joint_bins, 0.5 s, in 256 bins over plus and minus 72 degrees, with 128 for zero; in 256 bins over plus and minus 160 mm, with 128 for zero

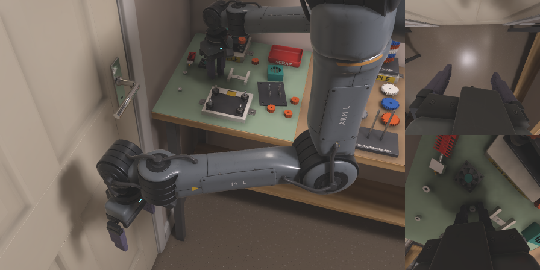R joints 5 -2 0 76 9 -80 20, 451 -244 16, 0 0 -100, -48 -88 0, 27. L joints -10 -6 31 101 -27 -90 -4, 330 380 70, 0 0 -100, 0 -100 0, 94. Torso joints 786. Base. Camera -23 729 852, 33 -61 -72, -88 -47 0

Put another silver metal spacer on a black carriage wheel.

128 128 128 128 128 128 128 0 128 128 128 128 128 128 128 255 128 128 128 128
